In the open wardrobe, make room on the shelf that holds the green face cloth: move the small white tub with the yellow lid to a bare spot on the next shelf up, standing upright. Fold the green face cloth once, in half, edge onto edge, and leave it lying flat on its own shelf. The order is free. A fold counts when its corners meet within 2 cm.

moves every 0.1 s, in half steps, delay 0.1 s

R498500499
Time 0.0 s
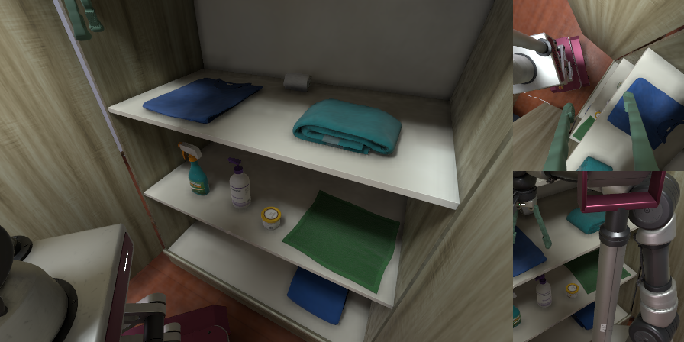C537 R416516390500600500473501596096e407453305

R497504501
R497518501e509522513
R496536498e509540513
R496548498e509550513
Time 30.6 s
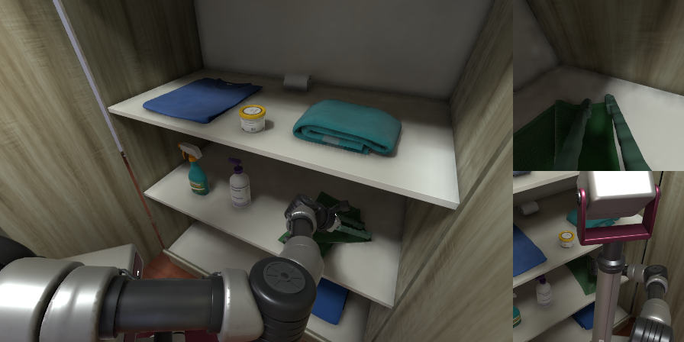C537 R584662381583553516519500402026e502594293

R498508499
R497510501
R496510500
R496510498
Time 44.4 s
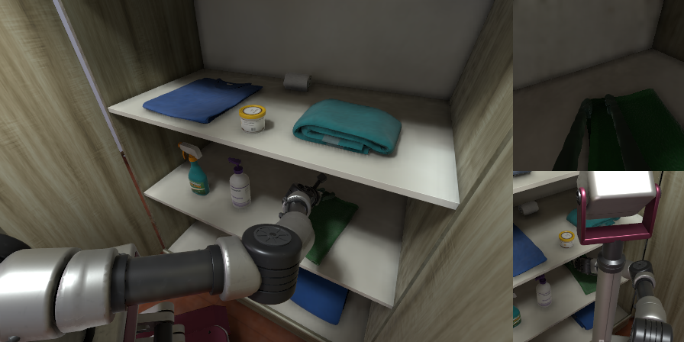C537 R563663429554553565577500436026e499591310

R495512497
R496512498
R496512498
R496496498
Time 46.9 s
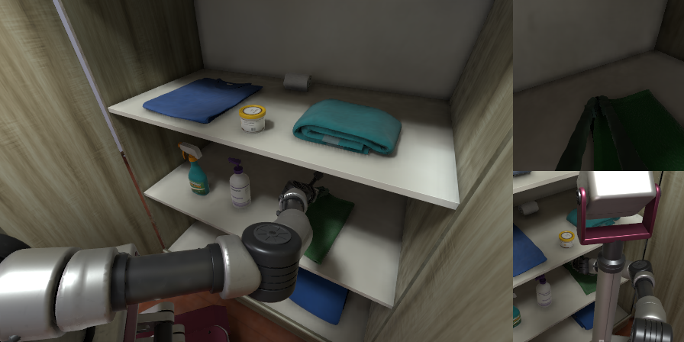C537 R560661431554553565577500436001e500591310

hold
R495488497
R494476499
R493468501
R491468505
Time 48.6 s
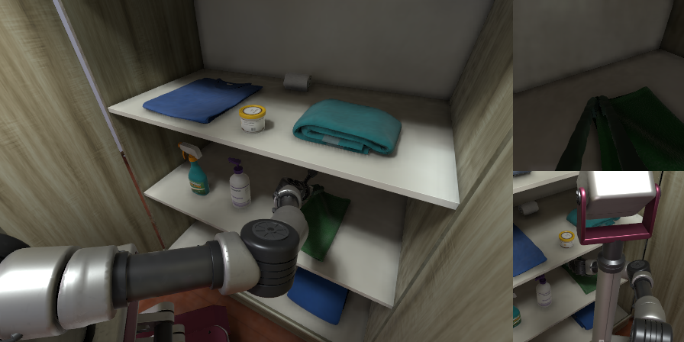C537 R556661434554553565577500436001e499591312

R496506498498500499516
R496508498
R496506498500500500512
R496502500
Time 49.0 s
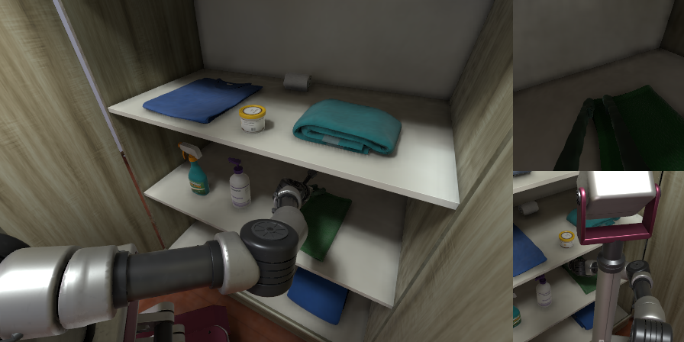C537 R556662434554553565577499436020e499591313

R493500501
R486498506
R477498511
R469498518
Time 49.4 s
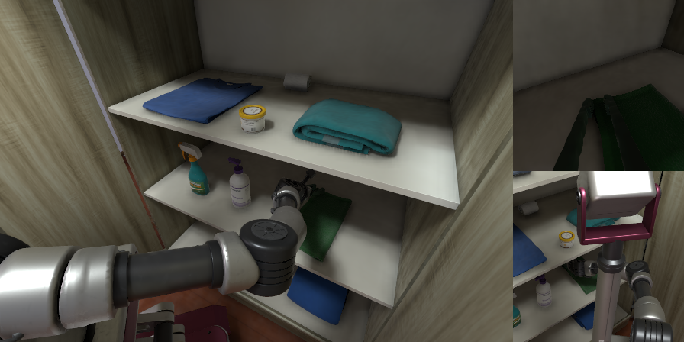C537 R555662435554553565577500436020e498592313

R465496521500500500505
R467484508
R466470492500500500514
R463460466497498501500
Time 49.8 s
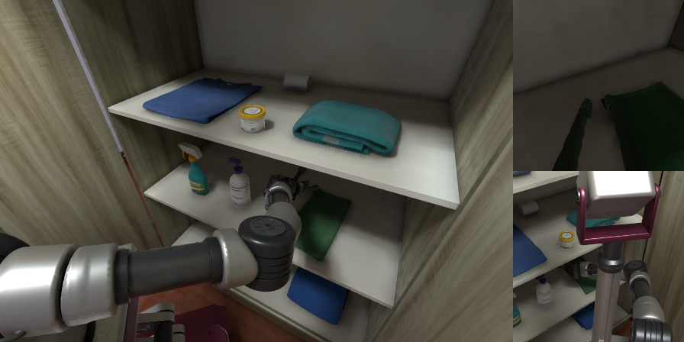C537 R548660438554553565577500436030e498592315

R458458444496496503510
R458464422495496502500
R461474407493496501510
R460478400492494503500
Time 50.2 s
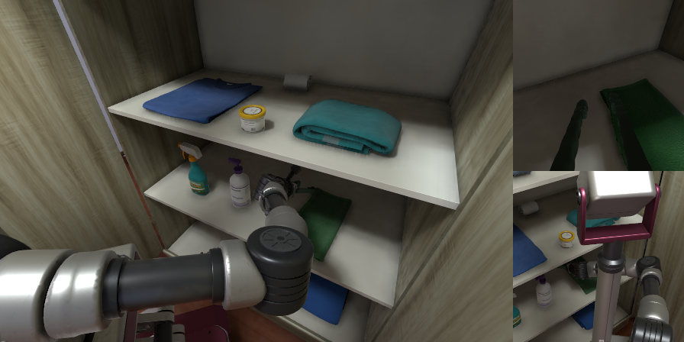C537 R540652425552555565578498438049e502585303

R460478398492494503509
R460480398492494503500
R460480398492494503510e502468414
R461478397492494503500
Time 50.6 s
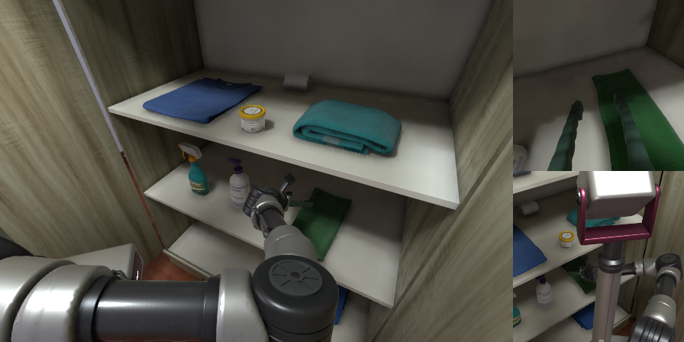C537 R531647403549559564581496441068e505577283

R459478396492494503509
R460478398492494503500
R460480400491494505510
R460478398491496505500
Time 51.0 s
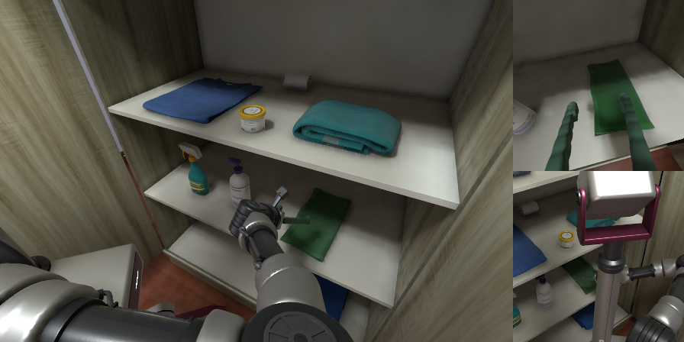C537 R523643382546563563583494445086e503568263

R461478401492496503505
R469484418495496502500
R477488442495496502500
R486494469
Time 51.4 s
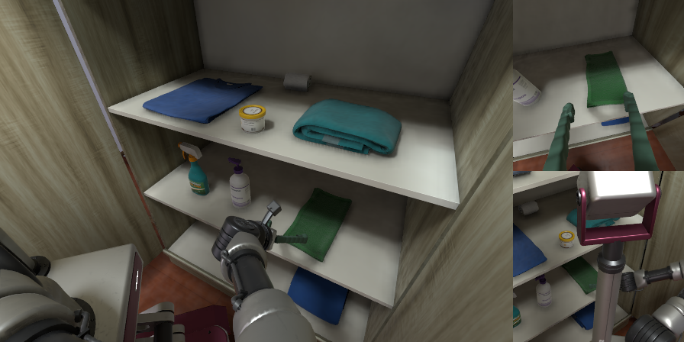C537 R516639363543566561585493448096e498557246

hold
hold
hold
hold
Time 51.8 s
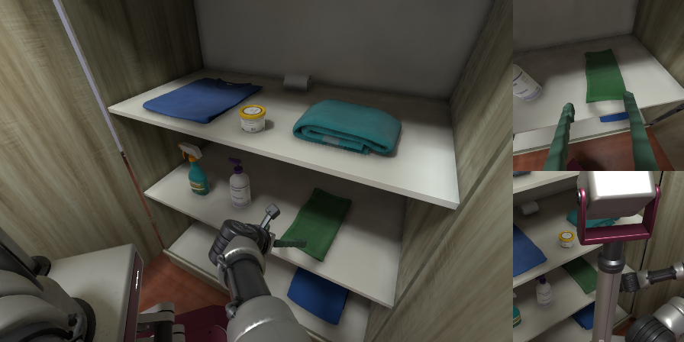C537 R515639360542567561585493448096e496554243

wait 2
R499496502
hold
R498498499
hold
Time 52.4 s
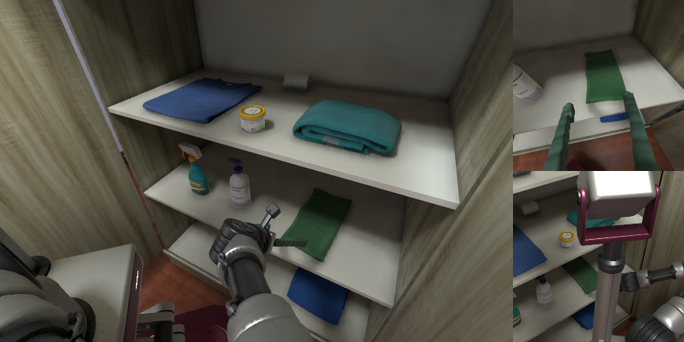C537 R515638361542567561585493448096e496554243

hold
hold
hold
hold
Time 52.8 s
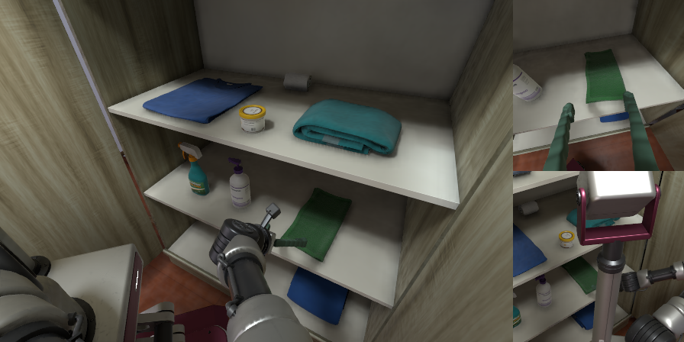C537 R515638360542567561585493448096e496554243

hold
hold
hold
hold
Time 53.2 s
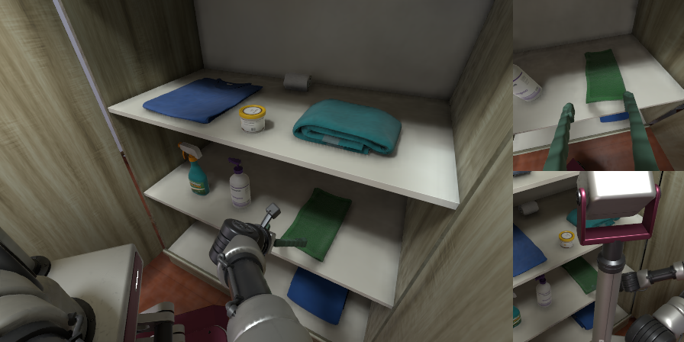C537 R515638360542567561585493448096e496554243

done
